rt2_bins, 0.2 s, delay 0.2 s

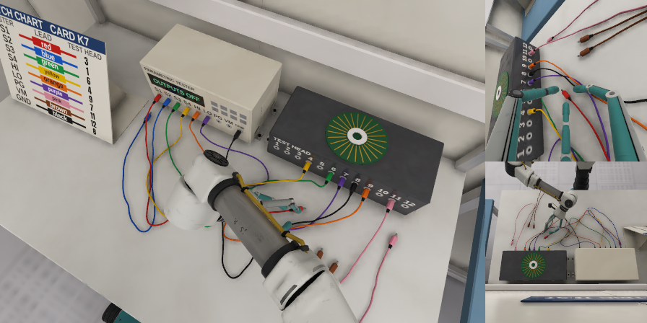R 606 -300 56, 45 -58 -68, -42 54 -73, 35, tips 0 -24 199, 21 12 200, -21 12 200. Base. Camera 386 -288 724, 40 21 -89, 47 -88 0

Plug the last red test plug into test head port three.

0 139 125 122 128 128 126 219 128 132 128 124 126 128 132 127 128 128 128 128
